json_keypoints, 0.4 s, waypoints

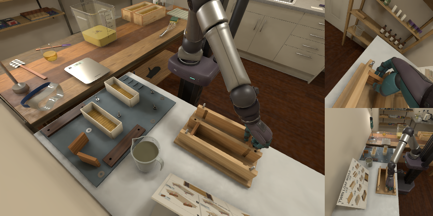R 366 478 77, -4 3 -100, -1 100 3, 21, tips 15 29 125, 24 65 126, 7 64 125, -10 40 66, -21 40 59. Base. Camera 848 344 625, -55 -35 -76, -59 81 5
{"arm": {"points": [370.2, 473.5, 196.6, 365.6, 457.2, 76.0, 365.4, 497.9, 77.4], "thumb": [14.5, 28.7, 124.5], "index": [23.6, 64.8, 125.9], "middle": [6.7, 64.1, 125.1], "ring": [-10.1, 40.1, 65.8], "little": [-21.3, 39.5, 59.3]}, "base": [0.0, 0.0, 0.000]}

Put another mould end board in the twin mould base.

{"arm": {"points": [383.5, 459.0, 257.8, 379.4, 440.2, 137.3, 380.9, 484.5, 138.5], "thumb": [15.5, 26.7, 124.5], "index": [23.6, 66.8, 125.9], "middle": [6.7, 66.0, 125.1], "ring": [-10.2, 40.2, 66.0], "little": [-20.8, 39.1, 59.6]}}
